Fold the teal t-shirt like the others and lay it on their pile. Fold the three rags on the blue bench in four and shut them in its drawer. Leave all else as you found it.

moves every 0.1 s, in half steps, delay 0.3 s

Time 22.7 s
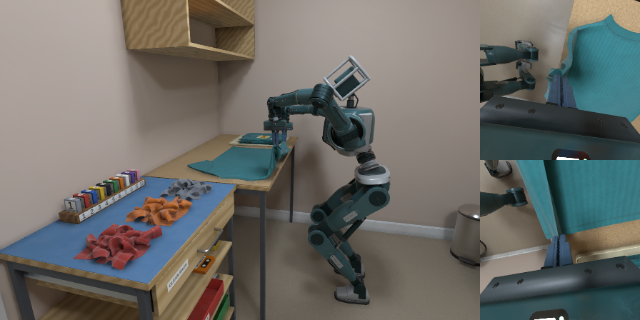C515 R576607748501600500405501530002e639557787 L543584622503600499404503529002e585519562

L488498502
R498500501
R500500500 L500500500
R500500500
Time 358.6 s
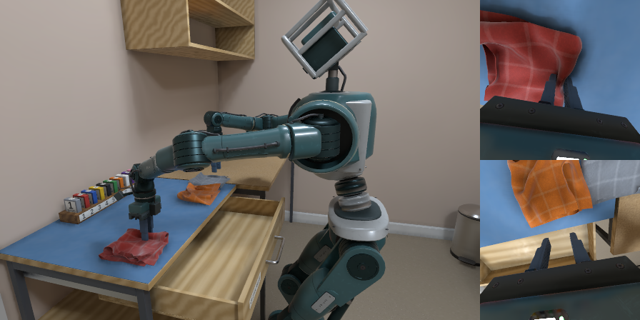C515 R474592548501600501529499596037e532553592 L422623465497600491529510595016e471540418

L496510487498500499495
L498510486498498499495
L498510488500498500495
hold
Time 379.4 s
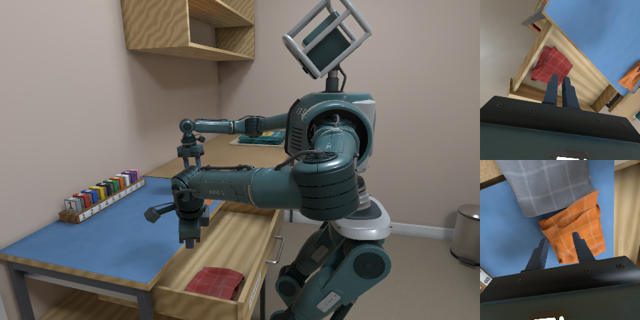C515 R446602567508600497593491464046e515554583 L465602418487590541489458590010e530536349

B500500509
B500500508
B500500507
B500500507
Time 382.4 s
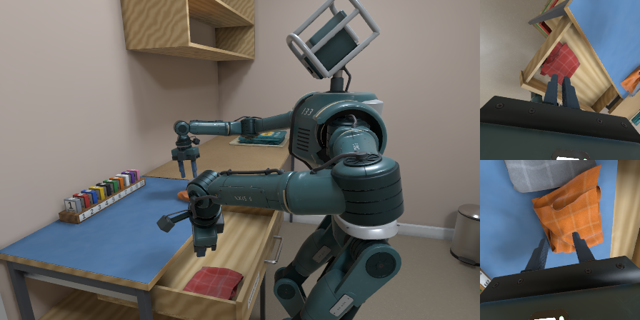C515 R443602556508600497595491471046e511554577 L473602409484591540482458589010e543536345

R485534507500498502500
R488536505
R492538505
R494538502
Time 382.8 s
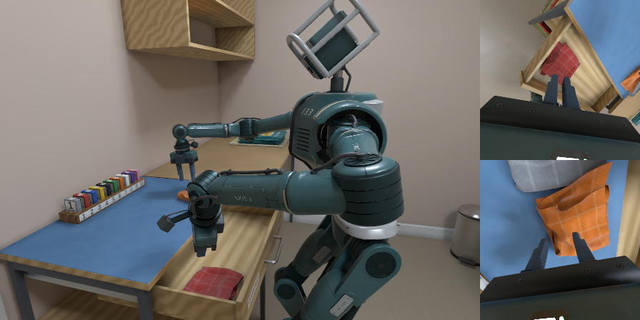C515 R440607557508600497595491471046e509555575 L473602409484591539482458589010e543536345

R498538500
R500536500
R500528502
R500520502
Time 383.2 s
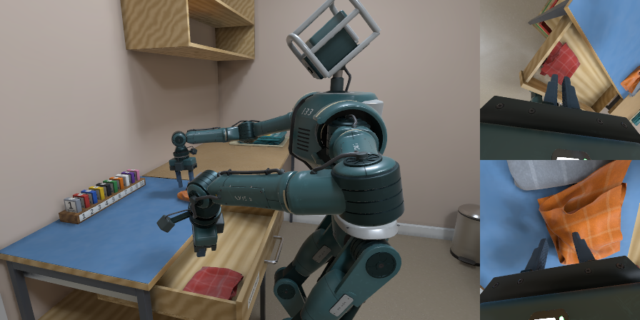C515 R438615558508600497596492472046e508557572 L473602409484591540482458589010e543536345

R500510500502500500500
hold
hold
hold
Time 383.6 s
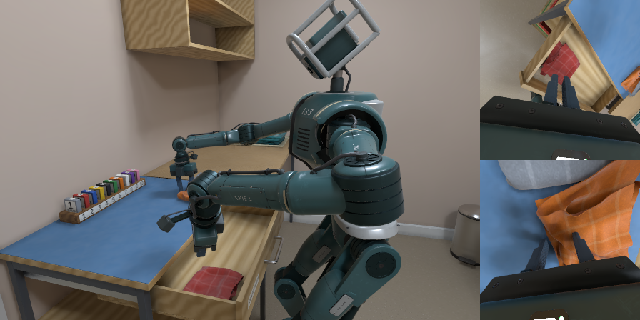C515 R439620558508600497596492472046e509560571 L473602409484591540482458589010e543536345

R500500500
R500502500
R500506500
R500508500
R500510500
R500508500
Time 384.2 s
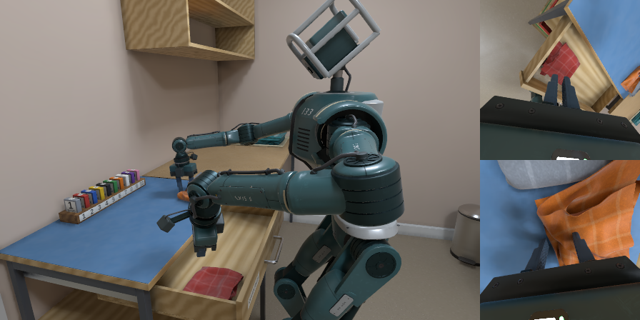C515 R438621558508600498596492472046e508560570 L473602409484591540482458589010e543536345

R500508500
R500510500
hold
R500508500
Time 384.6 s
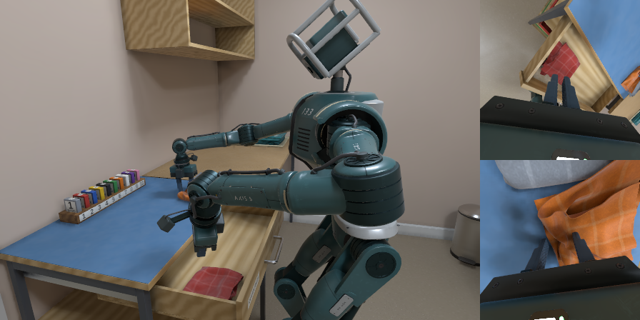C515 R438622558508600498596492472046e508560570 L473601409484590540482458589010e543536345

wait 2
R502508500500500498495
R504508500
R506508500500500498491
R508508497
R506508498500500498495
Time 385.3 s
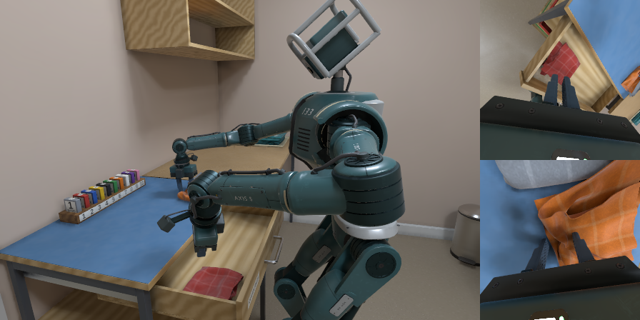C515 R438622558507600498596492472042e508561570 L473602409484590540482458589010e543536345

R508508497
R506508500500500498495
R508508499
R506508500500500498495
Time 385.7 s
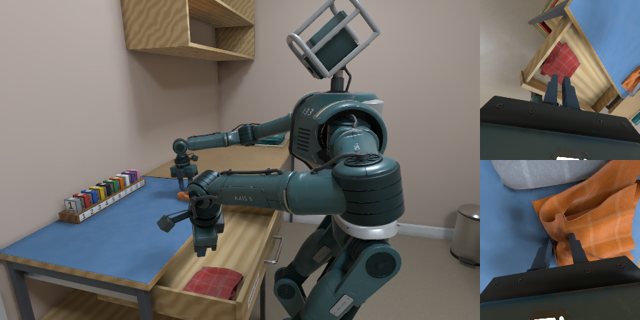C515 R439622557508600498596492472032e509561570 L473601409484590540482458589010e543536345

R506508500
R506510500500500498495
R506510500
R506510500500500498494
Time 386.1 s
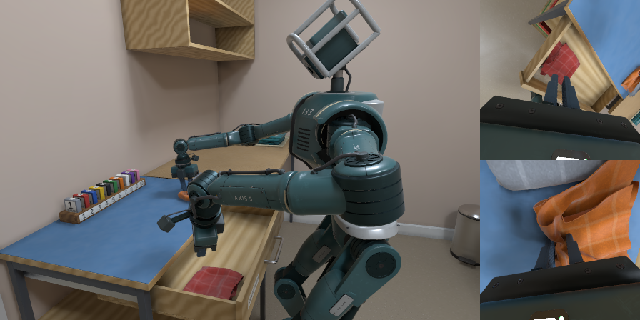C515 R440622557509600497595491472023e509561571 L473601409484590540482458589010e543536345

R506508500
R508510499500500498495
R508510499
R508510497500500500495
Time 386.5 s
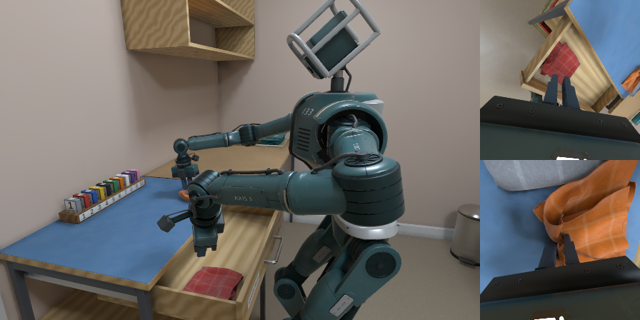C515 R441622557510599497595490472015e509561571 L473601409484590540482458589010e543536345

R508510497
R510510497500500498495
R510510497500500498495
hold
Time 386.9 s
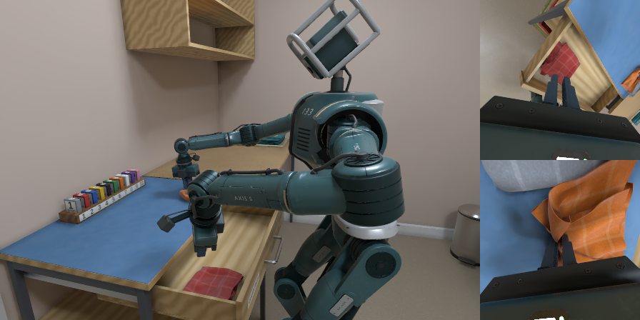C515 R442622557509600497595490472009e510561572 L473601409484590540482458589010e543536345

hold
R506512498
hold
hold
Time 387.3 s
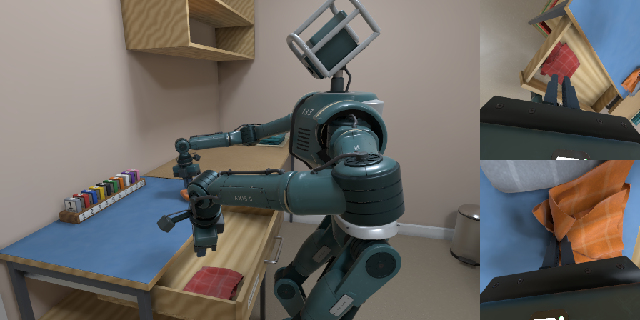C515 R442621557509600497595491471007e511562573 L473602409484590540482458589010e543536345

R506510500
R506506500
R504504498
hold
R504506498
R504506500
hold
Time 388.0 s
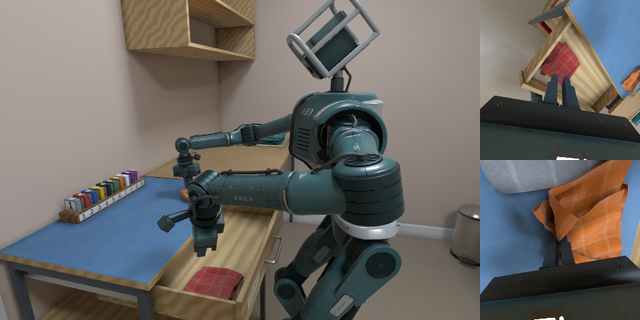C515 R443621557509600497595490472006e511561573 L473602409484590540482458589010e543536345

R502506500
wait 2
R504502500
R504498500
R504492500
